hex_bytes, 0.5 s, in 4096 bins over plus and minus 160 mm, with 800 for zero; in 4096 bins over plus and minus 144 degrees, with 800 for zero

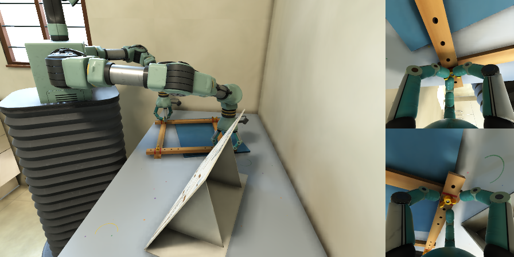R 153 462 841, 0 100 -1, -15 -1 -99, 42, tips 0 -29 133, 25 15 132, -25 15 133. L -160 471 1172, -2 100 1, 31 1 -95, 10, tips 0 15 131, 8 -5 130, -12 -7 132. Base. Camera 500, 1 41 91, 100 -1 0

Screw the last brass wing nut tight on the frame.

8147F08038028034ADB45800800800800800800800800800800800800800800800FFB800800800800800800800800800800800800
